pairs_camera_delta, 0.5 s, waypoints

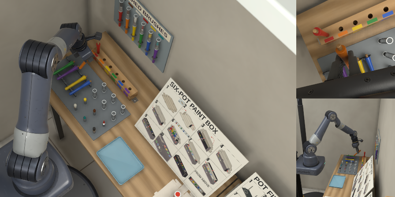R -251 -176 1616, 15 31 94, 55 76 -34, 14. Base. Camera 1509, 11 -44 -89

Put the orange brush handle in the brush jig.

position x=+39 y=-32 z=-12 rotation rx=+15.5 ry=+22.4 rz=-6.2 grip=-14 | base forward=+0 left=+0 turn_left=+0.0
